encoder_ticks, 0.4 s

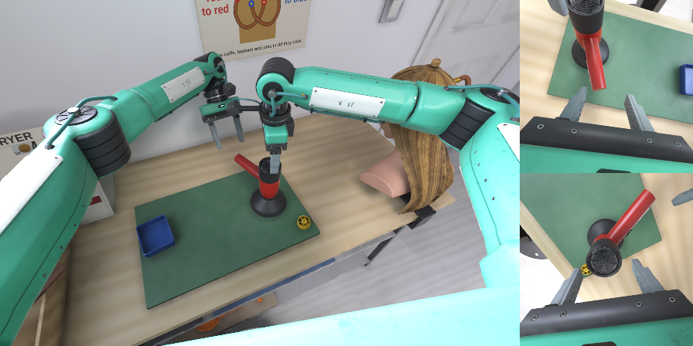R joints 84 33 -84 103 -94 94 164, 563 -111 219, -1 0 -100, 100 -6 -1, 78. L joints 84 -1 -92 33 -66 103 54, 682 -6 180, -51 -17 -84, -31 95 0, 60. Torso joints 631. Base. Head -9 49. Camera 134 -13 668, 64 -10 -76, -15 -99 0
3001,2421,1097,3225,977,3121,3911,78,3005,2035,1001,2425,1299,3225,2667,60,631,0,0,2048,1950,2608

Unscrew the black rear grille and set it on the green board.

3000,2422,1098,3224,976,3120,3929,78,2974,2097,1037,2518,1341,3110,2891,60,631,0,0,2048,1949,2608
